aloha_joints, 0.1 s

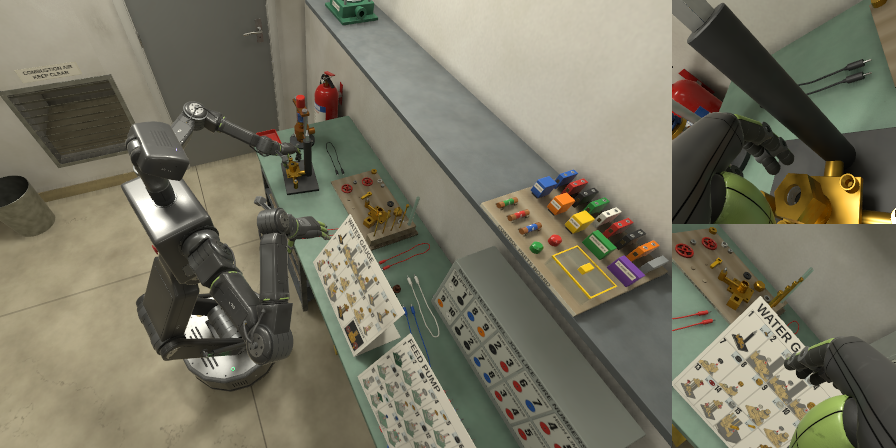R joints 27 94 19 137 -81 93 -132, 305 -315 1205, -1 0 -100, 100 1 -1, 96, tips 15 -12 123, 21 106 124, 4 106 125, -13 107 122, -28 104 102. L joints 93 43 -118 89 -139 46 -96, 621 253 927, 14 3 -99, -98 -14 -14, 53, tips 15 -13 124, 24 -81 125, 6 -80 125, -10 -41 64, -22 -40 58. Torso joints 470. Base. Camera -31 -834 2114, 40 45 -80, 79 -62 4
[1.632, 0.742, -2.066, 1.550, -2.417, 0.811, -1.675, 0.55, 0.015, -0.013, 0.124, 0.024, -0.081, 0.125, 0.006, -0.080, 0.125, -0.010, -0.041, 0.064, -0.022, -0.040, 0.058, 0.473, 1.635, 0.326, 2.398, -1.411, 1.630, -2.300, 1.00, 0.015, -0.012, 0.123, 0.021, 0.106, 0.124, 0.004, 0.106, 0.125, -0.013, 0.107, 0.122, -0.028, 0.104, 0.102, 0.470, 0.000, 0.000, 0.000]

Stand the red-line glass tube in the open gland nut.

[1.669, 0.753, -2.060, 1.572, -2.376, 0.831, -1.708, 0.54, 0.015, -0.013, 0.124, 0.024, -0.081, 0.125, 0.006, -0.081, 0.125, -0.010, -0.041, 0.065, -0.022, -0.040, 0.058, 0.473, 1.636, 0.326, 2.398, -1.411, 1.630, -2.300, 1.00, 0.015, -0.012, 0.123, 0.021, 0.106, 0.124, 0.004, 0.106, 0.125, -0.013, 0.107, 0.122, -0.028, 0.104, 0.102, 0.470, 0.000, 0.000, 0.000]
